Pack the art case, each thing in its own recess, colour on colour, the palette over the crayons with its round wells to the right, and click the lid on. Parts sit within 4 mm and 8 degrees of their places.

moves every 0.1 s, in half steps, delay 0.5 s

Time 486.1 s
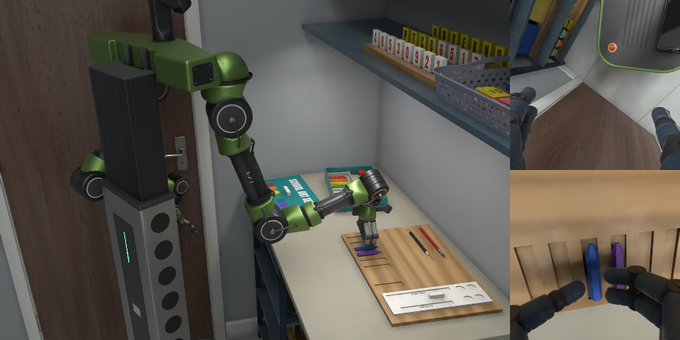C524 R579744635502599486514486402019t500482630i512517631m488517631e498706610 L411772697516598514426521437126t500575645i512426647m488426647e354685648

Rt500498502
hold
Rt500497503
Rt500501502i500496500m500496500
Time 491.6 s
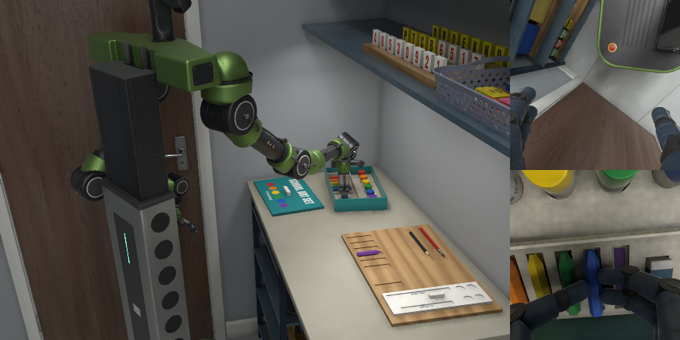C524 R575747742501600500501500400007t500487628i512512631m488512631e519678659 L411772698516598514426521437126t500575645i512426647m488426647e354685648

Ri500498499m500498499
Rt500501500i500499500m500499500
Rt500499500i500501500m500501500
Rt500498500i500502500m500502500
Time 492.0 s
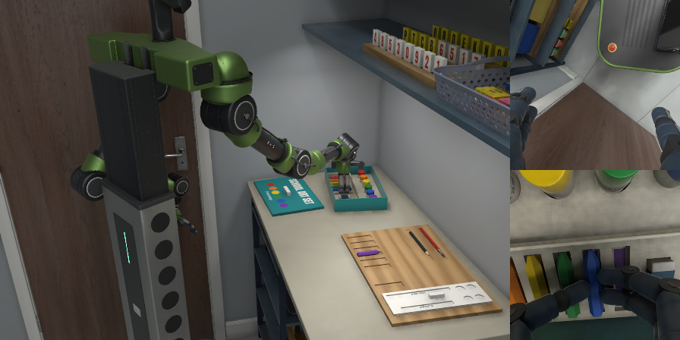C524 R575747742501600500501500400007t500487628i512512631m488512631e519678659 L411772698516598514426521437126t500575645i512426647m488426647e354685648

Rt500497500i500503500m500503500
hold
R499496497
R499478497
R501458491
R501432468i500501500m500501500
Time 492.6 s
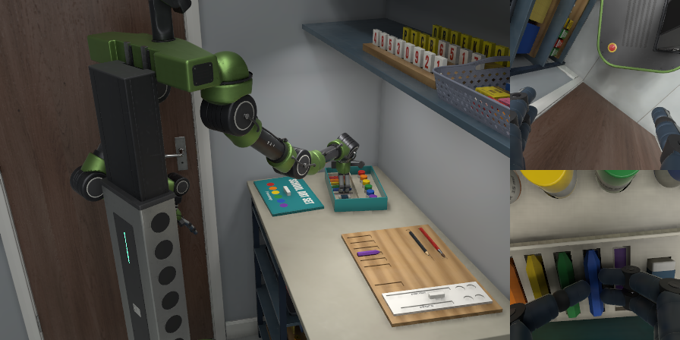C524 R575747742501600500501500400009t500486628i512512631m488512631e519678660 L411772698516598514426521437126t500575645i512426647m488426647e354685648

R502418433500498500500t500500501
R502426391498498499500
R504444357497496498500t500499501
R508468333497496498500
